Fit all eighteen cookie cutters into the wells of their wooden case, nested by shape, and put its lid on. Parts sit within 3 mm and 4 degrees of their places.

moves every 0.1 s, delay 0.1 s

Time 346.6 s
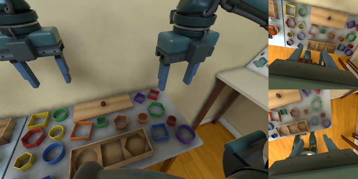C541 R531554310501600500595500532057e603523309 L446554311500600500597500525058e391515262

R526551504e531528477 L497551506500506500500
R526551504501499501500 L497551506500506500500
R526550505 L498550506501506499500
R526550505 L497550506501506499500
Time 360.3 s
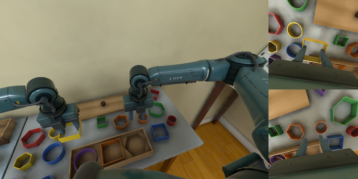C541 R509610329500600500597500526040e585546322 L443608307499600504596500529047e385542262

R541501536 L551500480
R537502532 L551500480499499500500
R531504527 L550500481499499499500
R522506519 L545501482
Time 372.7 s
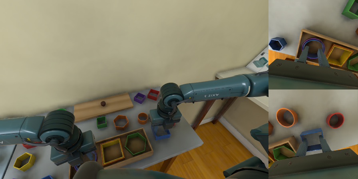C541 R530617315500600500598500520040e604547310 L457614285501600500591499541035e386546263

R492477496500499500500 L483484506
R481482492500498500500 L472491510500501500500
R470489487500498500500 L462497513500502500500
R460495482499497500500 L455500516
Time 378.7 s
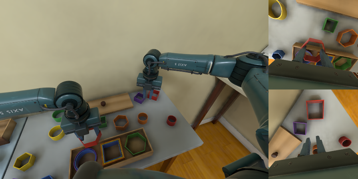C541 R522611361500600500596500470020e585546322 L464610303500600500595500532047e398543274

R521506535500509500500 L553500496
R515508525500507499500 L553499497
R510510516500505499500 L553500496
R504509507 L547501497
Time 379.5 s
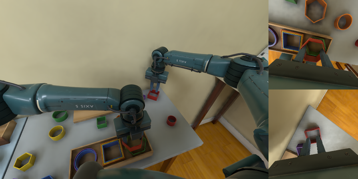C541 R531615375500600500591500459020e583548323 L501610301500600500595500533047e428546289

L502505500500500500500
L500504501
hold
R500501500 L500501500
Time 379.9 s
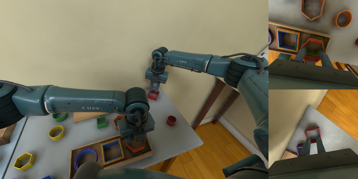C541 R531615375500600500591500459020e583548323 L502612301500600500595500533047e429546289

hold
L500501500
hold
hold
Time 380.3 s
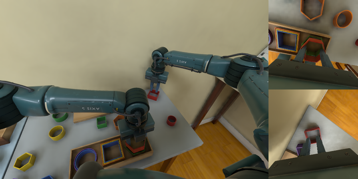C541 R531615375500600500591500459020e583548323 L502612301500600500595500533047e429547289

hold
R500503500 L500501500
R501507499 L500504501
R501511499 L500507501
R501512500 L500509500
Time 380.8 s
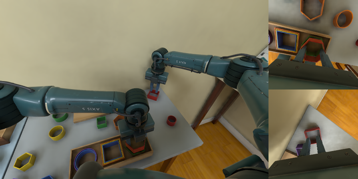C541 R531617375500600500591500459020e583549323 L502614301500600500595500533047e429547289

R500513500 L500512500
R500512500 L500514500
R500510500 L500513500
R500507501 L500511500
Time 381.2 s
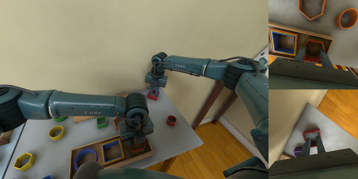C541 R531622375500600500591500459020e582551323 L502619301500600500595500533047e429550289

R500504501 L500507500
R500503500500500500517 L500503500500500500490
R500503500 L500501500500500500490
L500501500500500500493
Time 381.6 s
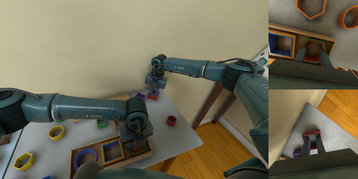C541 R531624375500600500591500459025e582552323 L502621301500600500595500533038e430551288

R500501500
hold
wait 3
R500497500 L500494500
R500491500 L500488500
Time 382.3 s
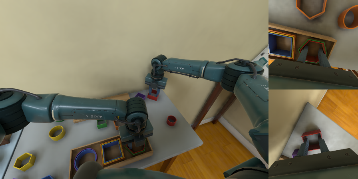C541 R531624375500600500591500459033e582552323 L502621301500600500595500532035e429551288

R500482500 L499481500
R500477499 L498477501500500500491
R498475496500499500500 L491478503
R495476492500498500500 L483483507
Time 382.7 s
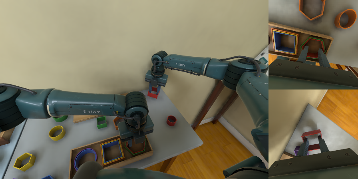C541 R531617375500600500591500459033e583549322 L501613301500600500595500532026e427546289

R489481483500495500500 L471491511
R484488474500493500500 L462497515
R479495465500491500500 L455500517
R475499460499489500500 L453500518501500500500
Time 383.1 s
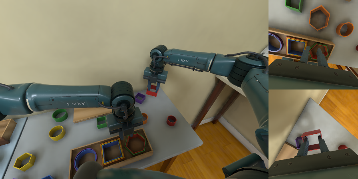C541 R526610366500600500594500466033e586546322 L488610306500600500595500533026e415544285

R473501456499488500500e496498502 L451500519
R472501456500488500500 L451500520
R472500455500488500500 L451500520500499501500
R473500456499489500500 L451500519
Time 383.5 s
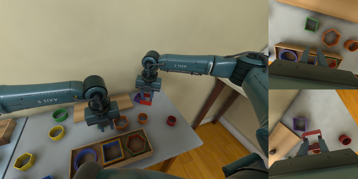C541 R515610349500600501598500482033e584546323 L468610314501600501595499533026e401543277

R473500455499489499500 L451500519
R473501455499488499500 L450500520501500500500
R473501455500488500500 L451500520
R472500456500488500500 L451500520501499501500
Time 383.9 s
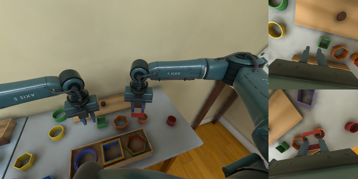C541 R504610330501600500600499499033e576548325 L447610322500600502594499533026e392543269

R472500456499488500500 L451500519
R473500456499488500500 L451500519
R473500455499488500500e465500506 L451501519501500500500
R473500457500489500500e460501504 L453501519
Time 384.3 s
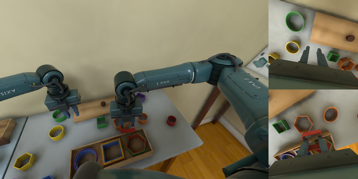C541 R492610312501600500599499516033e562549328 L427610329499600502594500534026e388543265

R475501461500490500500e462503502 L457502517
R480502467500491500500 L464504514
R486503476499494500500 L474507510
R491505485499496500500 L484509507501500501500
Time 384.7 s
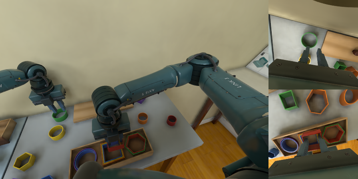C541 R482610296501600500595499530033e548549328 L410611336500600503594499534026e387544264

R496506494 L493509503
R499505498 L498507501
R500504501 L500503500
R500503501
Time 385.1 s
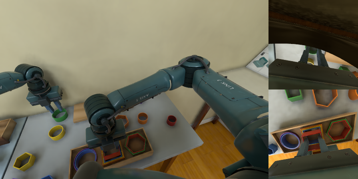C541 R481612294501600500595499532033e547551328 L407614337499600503594500534026e387545264

hold
hold
hold
R499503500 L500504500
R499505500 L500508501
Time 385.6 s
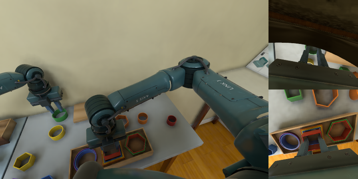C541 R481613294501600500595499532033e547551328 L407614337499600503594500534026e387545264

R499507500 L500511500
R500508500500499501500 L500512500500501500500
R500512500 L500513500
R500515500 L500512500500500500500
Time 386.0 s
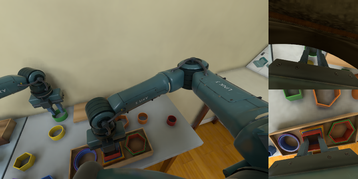C541 R480616294500600500595500533033e547553327 L407619337499600503594500533026e388548265

R500514500500501500500 L500509500
R500510500 L500507500
R500507500 L500505500
R500504500501500500490 L500503500500500500516
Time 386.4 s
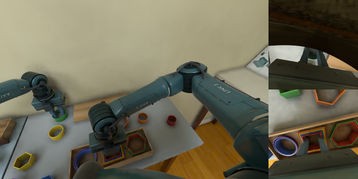C541 R481621294500600499595500532033e547556327 L407622337499600503594500533026e388549265

R500502500501500500490 L500502500
R500501500500500500490 L500502500
L500502500
hold
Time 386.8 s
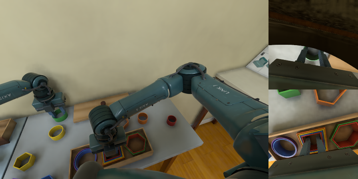C541 R480622294500600500595500532021e547556327 L407623337499600503594500533037e388549265

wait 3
R500495500 L500498500
R500489500 L500493500
R501481501 L500484500
R501476502500501500505 L501477500
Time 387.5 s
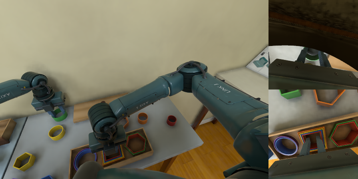C541 R481618294500600500595500532021e547554327 L407620337499600503594500533037e388548264

R502478509500503500500 L503474497
R503483517500506500500 L506475494e495484496
R505491529500511500500 L512481486
R506496539500514500500 L520487479500499500500
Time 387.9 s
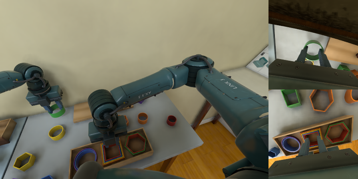C541 R482610301500600500597500523026e551550328 L410610334499600504594500533037e386542262

R507500546500517500500 L527494471500498500500
R507501548500517500500 L532498466
R507502543500516500500 L534500463499498500500
R506504538500514500500 L535500463
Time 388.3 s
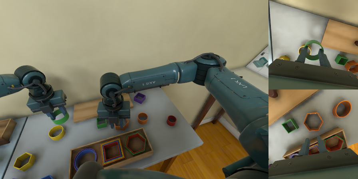C541 R485611320500600500600500500026e559549328 L422608321498600504593500536037e382541257

R505507527500510500500 L536500463499498499500
R503509516500506500500 L535501463
R501508507 L535501463500498500500
R500506503 L535501463500498500500
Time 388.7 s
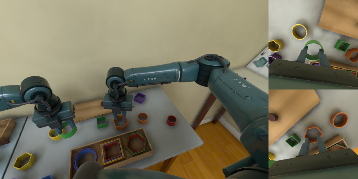C541 R486614328500600499599500489026e561550328 L437609306499600504592500538037e381541256

L535500463499498500500e505498508
L534500464
L531501467499499499500
L526502472500498499500
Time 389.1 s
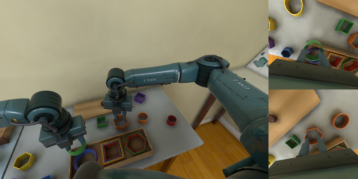C541 R486614328500600500599500489026e560551328 L451608291499600503592500540037e384541260

L519504480
L512505488
L506505494499500500500
L502505498
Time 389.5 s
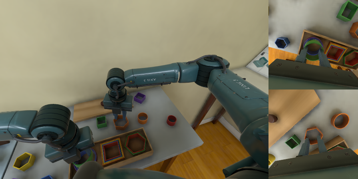C541 R486614328500600500599500490026e560551328 L457610285499600503591500541037e386543263

L500504500
L500503501
hold
L500501500
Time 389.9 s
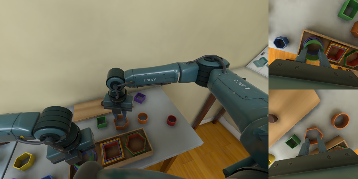C541 R486614328500600500599500490026e560551328 L457612285499600503591500541037e387544263

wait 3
R500504500 L501502500
R501508499501499500500 L501504500
R501511499 L501506500
R500512500 L500508500
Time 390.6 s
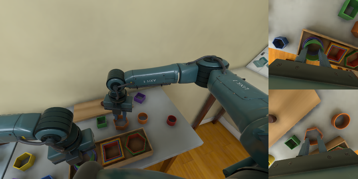C541 R486616327500600500600500490026e560552327 L457613285499600503591500541037e387545264

R500512501 L500512500
R500512500 L499515500
R500510500 L499514500
R499507500 L500511500
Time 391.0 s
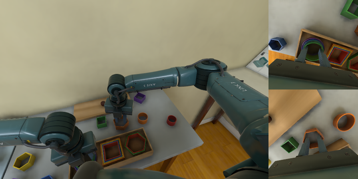C541 R487622327500600500600500490026e560554327 L457618285499600503591500541037e387548263

R499504500 L500507500
R500503500500500500517 L500504500500500500490
R501503500 L500501500500500500490
L500500500500500500490
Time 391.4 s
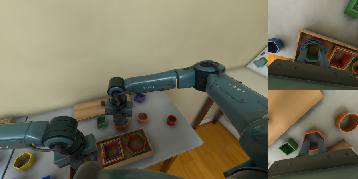C541 R486623328500600500600500491032e560555327 L457620285499600503591500541033e387549264

R500501500 L500500500500500500497
hold
hold
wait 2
R500497500 L500494500
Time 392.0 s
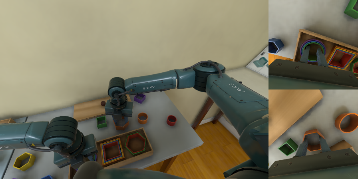C541 R486623328500600501600500490039e560555327 L457621285499600503591500541026e387549264

R500492500 L500488500
R500483500 L499481500
R501477499 L498477501500500500493
R503474495500498500500 L492478506
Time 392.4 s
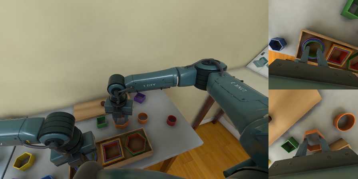C541 R487617327500600501600500490039e560552327 L457613285499600503591500541020e386545263

R507476490500495500500 L484483511500501500500
R513482481500491500500 L472491519499502500500
R518488472500487500500 L463497525499502500500
R521495466500484500500 L457500529499502499500e484494477
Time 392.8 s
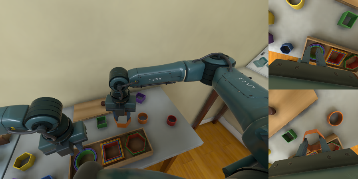C541 R491609320500600501600500503039e566548327 L446609293499600502592500540019e381542256

R521499466500484500500 L455500530499502499500e488494481
R522502465499484499500 L452500532499502500500
R521503467499485499500 L454501531499502500500
R517504474500488499500 L459502529500502500500
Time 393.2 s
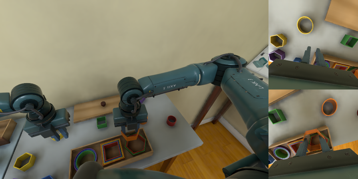C541 R500610306500600500597500525039e572549326 L427610305501600500593499537019e377541250

R511505482500492500500 L465505524500502501500
R506505491 L476508517
R502505497 L485510510500501500500
R500504500 L493509505
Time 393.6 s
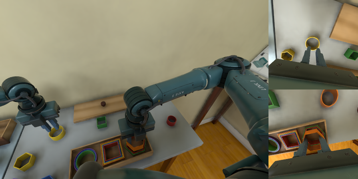C541 R503612301500600500595500532039e574550325 L416612313500600500594500535019e377542250

R499503500 L497506502
R500502500 L500503500
hold
hold
